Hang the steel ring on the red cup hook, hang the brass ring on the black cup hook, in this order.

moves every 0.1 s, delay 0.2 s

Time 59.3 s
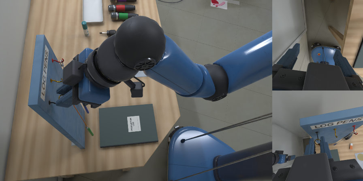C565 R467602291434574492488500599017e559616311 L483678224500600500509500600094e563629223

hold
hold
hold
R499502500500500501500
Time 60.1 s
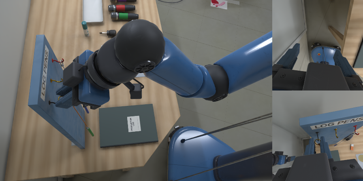C565 R467603291432572492488500599017e561617312 L483678224500600500509500600094e563629223

R498507499499500507500
R499505500499500511500
R499503500498500514500
R499502500497500516500
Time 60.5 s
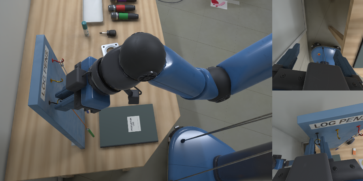C565 R465607291424564491488500599017e567623313 L483678224500600500509500600094e563629223

R499502500498500517500
R499503500498500516500
R499503500498500515500
R500502500498500513500
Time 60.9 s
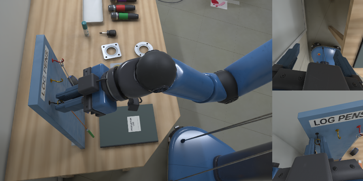C565 R465608291412546490488500599017e575629315 L483678224500600500509500600094e563629223

R500502500498500509518
R500501500
R500500500500500501500
hold
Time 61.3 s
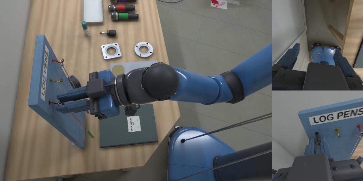C565 R464609291406531489488501599025e584635318 L483678224500600500509500600094e563629223

hold
hold
hold
hold
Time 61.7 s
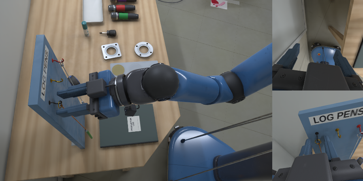C565 R464609291406531489488500599035e584635318 L483678224500600500509500600094e563629223

hold
R504500500
R510500501
R521500503
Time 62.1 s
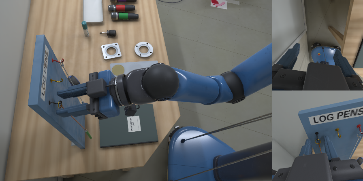C565 R465609291406531489488500599035e584635318 L483678224500600500509500600094e563629223

R531499504
R539499505
R542499506
R533499505
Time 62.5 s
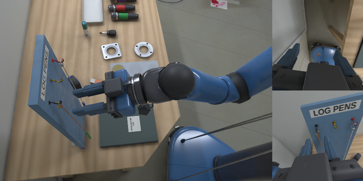C565 R475609292406531489488500599035e590638319 L483678224500600500509500600094e563629223

R521500503
R509500501
hold
hold
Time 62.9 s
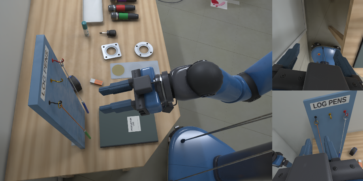C565 R488609294405531489488500599035e601642322 L484678224500600500509500600094e563629223

hold
R501500500
hold
hold
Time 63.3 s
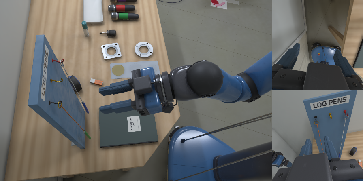C565 R488609293406531489488500599035e601642322 L483678224500600500509500600094e563629223

hold
hold
hold
hold
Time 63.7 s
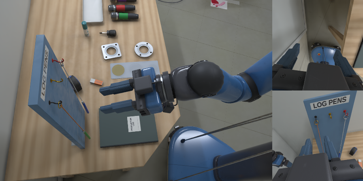C565 R488609293406531489488500599035e601642322 L483678224500600500509500600094e563629223

hold
hold
hold
hold
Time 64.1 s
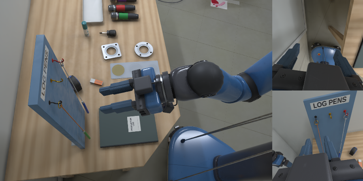C565 R488609293406531489488500599035e601642322 L483678224500600500509500600094e563629223

hold
hold
hold
hold
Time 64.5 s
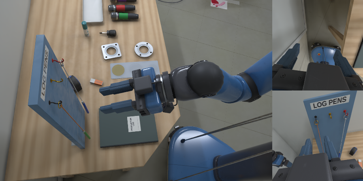C565 R488609293406531489488500599035e601642322 L483678224500600500509500600094e563629223

done
